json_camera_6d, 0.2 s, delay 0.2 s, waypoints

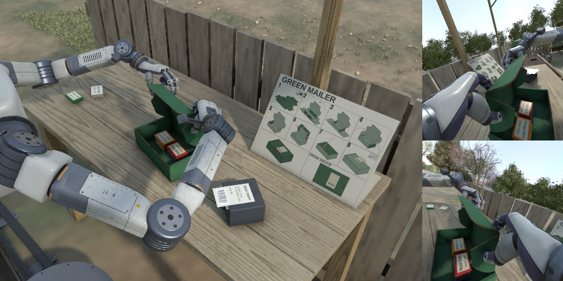R -55 -65 1268, -38 31 87, 11 -92 38, 52, tips 15 12 124, 24 80 126, 7 79 125, -10 41 63, -21 39 57. L -166 -166 1389, 32 94 11, -87 24 44, 56, tips 15 -12 124, 23 -82 125, 6 -83 125, -10 -40 66, -21 -39 60. Base. Camera 956, -1 -77 -64
{"right": {"position": [-0.055, -0.065, 1.268], "rotation": [-0.918, -0.243, -0.314, 0.115, -0.920, 0.376], "gripper": 0.052, "thumb": [0.015, 0.012, 0.124], "index": [0.024, 0.080, 0.126], "middle": [0.007, 0.079, 0.125], "ring": [-0.010, 0.041, 0.063], "little": [-0.021, 0.039, 0.057]}, "left": {"position": [-0.166, -0.166, 1.389], "rotation": [-0.383, 0.236, -0.893, -0.866, 0.243, 0.436], "gripper": 0.056, "thumb": [0.015, -0.012, 0.124], "index": [0.023, -0.082, 0.125], "middle": [0.006, -0.083, 0.125], "ring": [-0.010, -0.040, 0.066], "little": [-0.021, -0.039, 0.060]}, "base": [0.000, 0.000, 0.000]}

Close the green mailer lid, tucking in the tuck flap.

{"right": {"position": [-0.079, -0.031, 1.275], "rotation": [-0.971, -0.085, -0.225, 0.027, -0.968, 0.248], "gripper": 0.050, "thumb": [0.015, 0.013, 0.124], "index": [0.024, 0.079, 0.126], "middle": [0.007, 0.079, 0.125], "ring": [-0.010, 0.040, 0.065], "little": [-0.021, 0.039, 0.057]}, "left": {"position": [-0.191, -0.132, 1.397], "rotation": [-0.436, 0.397, -0.808, -0.773, 0.294, 0.562], "gripper": 0.055, "thumb": [0.017, -0.012, 0.125], "index": [0.023, -0.083, 0.125], "middle": [0.006, -0.083, 0.125], "ring": [-0.010, -0.041, 0.065], "little": [-0.021, -0.039, 0.060]}, "base": [0.000, 0.000, 0.000]}
